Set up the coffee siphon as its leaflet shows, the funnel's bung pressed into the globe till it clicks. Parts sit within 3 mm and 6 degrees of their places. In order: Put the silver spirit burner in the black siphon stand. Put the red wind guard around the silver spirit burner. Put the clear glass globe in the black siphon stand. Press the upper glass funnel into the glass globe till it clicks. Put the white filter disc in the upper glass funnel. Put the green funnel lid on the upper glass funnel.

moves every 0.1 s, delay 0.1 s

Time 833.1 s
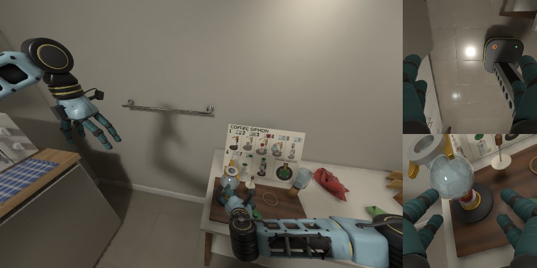C533 R537629330516557580582538457071t519456631i519543631m481543631r481457631e600581274 L418561336500600500598500481112t519566631i519434631m481434631r481566631e385534272

R541471502492528535500t500518498i500475496m500475496r500525496
R543473506492529534500t500494500i500510500m500510500r500490500
R544474509492531533500
R545476511492532531500i500516501
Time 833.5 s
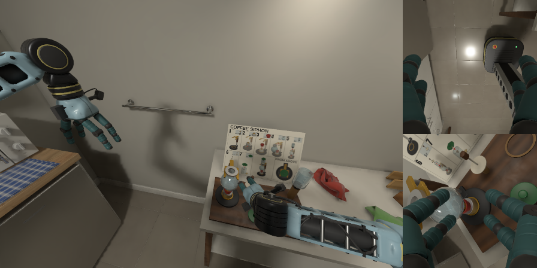C533 R550620331514571569544558431049t519465631i519530630m481530631r481470631e612577264 L418561336500600500598500481112t519566631i519434631m481434631r481566631e385534272

R545479512491533530500
R546481514491534528500
R546483514490535527500m500501500r500499500
R546484515490536525500
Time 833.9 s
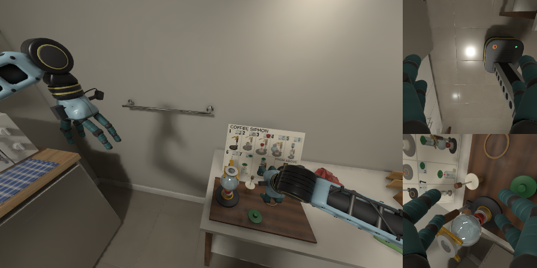C533 R565613335511582556494557418067t519458631i519541631m481542631r481458631e618573257 L418561336500600500598500481112t519566631i519434631m481434631r481566631e385534272

R546486515490537523500
R547488515489538522500
R547490516489539520500
R547492516489539518500
